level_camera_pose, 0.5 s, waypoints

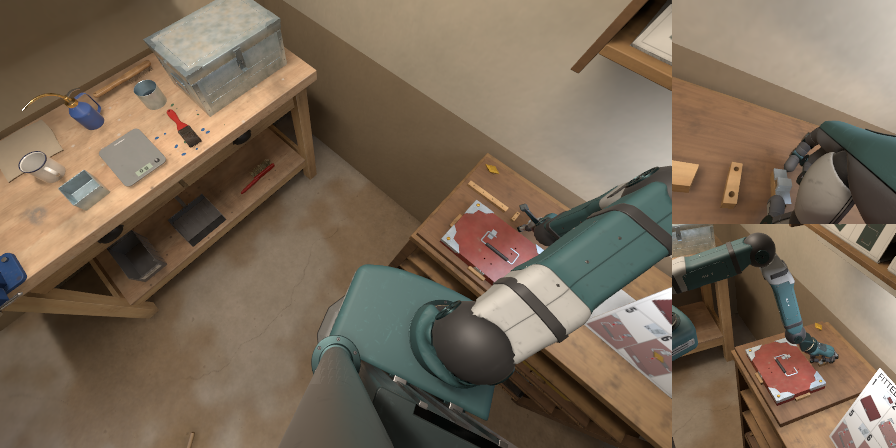R 669 873 335, -4 97 22, 95 -3 32, 20, tips 17 22 107, 17 70 108, 7 44 68. Camera 907, 0 93 36, 100 0 0
R667718334496597522595497532020t500500500i500500500m500500500

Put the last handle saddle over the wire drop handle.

R667716334496597522595497532017t500502499i501496499m500500499
